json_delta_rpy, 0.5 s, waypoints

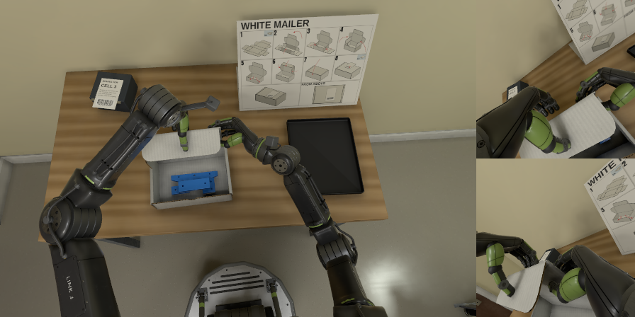R 573 21 177, 0 99 -17, 100 0 0, 7, tips 13 32 123, 22 54 123, 2 55 124, -12 56 120, -28 55 109. L 569 84 213, -30 0 -95, -95 -1 30, 56, tips 15 -1 124, 21 -72 125, 4 -73 125, -12 -74 122, -28 -77 109. Base. Camera 208 -13 938, 35 -5 -93, -13 -99 0

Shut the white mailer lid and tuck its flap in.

{"right": {"position": {"x": -4.0, "y": -15.6, "z": 0.0}, "rotation": {"roll": -0.6, "pitch": 0.3, "yaw": -0.2}, "grip": 1.00, "thumb": {"thumb_x": 4.6, "thumb_y": -54.3, "thumb_z": -4.2}, "index": {"index_x": 0.1, "index_y": 44.1, "index_z": 2.4}, "middle": {"middle_x": 1.2, "middle_y": 39.4, "middle_z": 2.2}, "ring": {"ring_x": -0.1, "ring_y": 41.2, "ring_z": 2.6}, "little": {"little_x": -0.2, "little_y": 40.5, "little_z": -2.5}}, "left": {"position": {"x": -7.9, "y": 1.0, "z": -2.0}, "rotation": {"roll": -0.5, "pitch": 3.0, "yaw": -0.3}, "grip": 0.32, "thumb": {"thumb_x": -0.1, "thumb_y": -15.0, "thumb_z": 0.2}, "index": {"index_x": 0.0, "index_y": 1.0, "index_z": 0.1}, "middle": {"middle_x": 0.0, "middle_y": 0.1, "middle_z": -0.9}, "ring": {"ring_x": 0.0, "ring_y": 3.1, "ring_z": 0.0}, "little": {"little_x": 0.0, "little_y": 5.7, "little_z": 0.0}}, "base": {"forward": 0.0, "left": -0.1, "turn_left": 0.0}}
